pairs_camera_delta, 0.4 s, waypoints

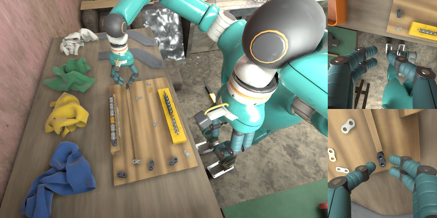R -164 -123 718, -3 62 79, -100 -2 -3, 21, tips 0 -20 145, 12 19 147, -12 19 147. L 123 64 364, 0 61 79, -38 -73 57, 16, tips 0 17 145, 12 -16 147, -12 -16 147. Base. Camera 550, 1 -61 -79

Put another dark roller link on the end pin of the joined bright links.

R: position x=+1 y=+15 z=+19 rotation rx=+0.0 ry=-0.3 rz=-0.4 grip=+1 thumb thumb_x=+0 thumb_y=+0 thumb_z=+0 index index_x=+0 index_y=+1 index_z=+0 middle middle_x=+0 middle_y=+0 middle_z=+0 | L: position x=+0 y=+0 z=+0 grip=+1 thumb thumb_x=+0 thumb_y=+1 thumb_z=+0 index index_x=+0 index_y=+0 index_z=-1 middle middle_x=+0 middle_y=+0 middle_z=-1
